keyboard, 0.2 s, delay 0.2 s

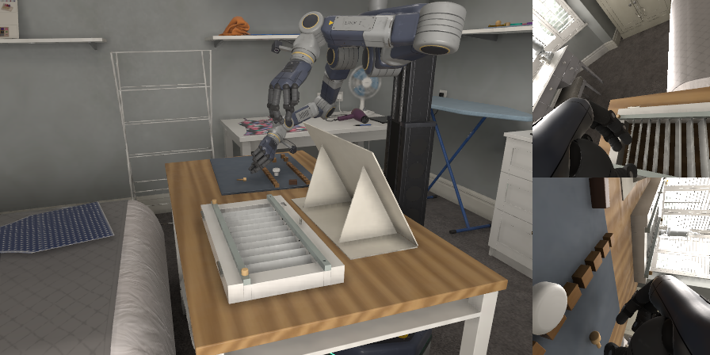R -61 437 1429, -75 65 -15, 20 0 -98, 13, tips 15 27 124, 15 67 125, 6 44 74, -10 40 66, -21 39 60. L 40 164 984, 0 100 0, 63 0 77, 21, tips 14 -29 124, 24 -65 126, 6 -65 125, -10 -40 66, -21 -39 60. Base. Camera 490, -1 31 95, 100 2 0

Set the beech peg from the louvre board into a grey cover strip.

R> a13 f13 s1
